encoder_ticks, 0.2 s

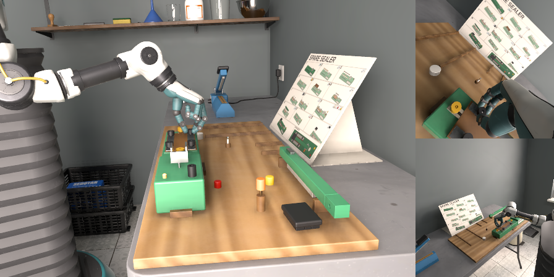R joints 6 20 98 9 -67 18, 478 -364 93, 0 0 -100, 97 -24 0, 8, tips 16 34 123, 24 59 126, 4 56 124, -10 40 58, -21 39 53. Torso joints 397. Base. Camera 121 -1201 315, 42 87 -27, 89 -45 -5
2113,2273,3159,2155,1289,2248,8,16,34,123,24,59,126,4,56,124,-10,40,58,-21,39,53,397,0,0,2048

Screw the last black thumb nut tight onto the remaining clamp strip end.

2158,2167,3099,1879,1208,2541,0,19,62,111,21,43,119,5,44,117,-10,41,57,-21,40,52,397,0,0,2048
